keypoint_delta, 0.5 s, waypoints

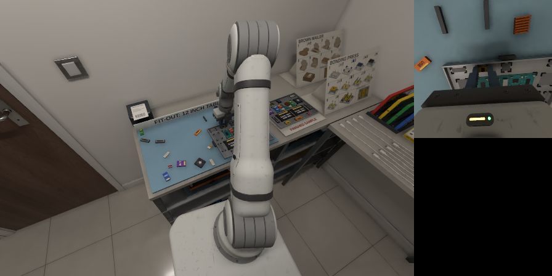R 89 667 618, 0 100 0, 91 0 41, 21. Base. Head -17 52. Camera 697, 0 78 62, 100 0 0

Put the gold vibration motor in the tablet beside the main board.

R500491500486501494514500507 B500500500
